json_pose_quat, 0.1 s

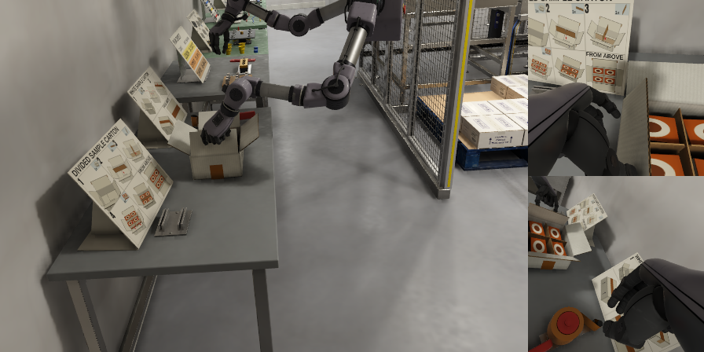R 707 -75 340, 4 11 -99, 48 87 12, 18, tips 15 30 124, 22 63 126, 5 63 125, -11 40 66, -27 38 59. L 531 516 162, 14 -48 -87, -71 -66 25, 46, tips 14 -5 124, 24 -88 126, 5 -44 74, -11 -40 66, -27 -37 59. Base. Camera -92 1986 814, 26 -85 -46, -96 -26 -7
{"right": {"position": [0.707, -0.075, 0.340], "rotation": [0.008, 0.247, 0.967, 0.059], "gripper": 0.018, "thumb": [0.015, 0.030, 0.124], "index": [0.022, 0.063, 0.126], "middle": [0.005, 0.063, 0.125], "ring": [-0.011, 0.040, 0.066], "little": [-0.027, 0.038, 0.059]}, "left": {"position": [0.531, 0.516, 0.162], "rotation": [0.202, 0.896, -0.361, 0.162], "gripper": 0.046, "thumb": [0.014, -0.005, 0.124], "index": [0.024, -0.088, 0.126], "middle": [0.005, -0.044, 0.074], "ring": [-0.011, -0.040, 0.066], "little": [-0.027, -0.037, 0.059]}, "base": [0.000, 0.000, 0.000]}

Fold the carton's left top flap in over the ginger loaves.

{"right": {"position": [0.708, -0.075, 0.340], "index": [0.022, 0.063, 0.125], "middle": [0.005, 0.064, 0.125], "ring": [-0.012, 0.040, 0.065]}, "left": {"position": [0.541, 0.483, 0.134], "rotation": [0.184, 0.902, -0.363, 0.145], "gripper": 0.047, "thumb": [0.015, -0.004, 0.125], "index": [0.025, -0.088, 0.126], "middle": [0.005, -0.043, 0.073], "ring": [-0.011, -0.040, 0.065]}}
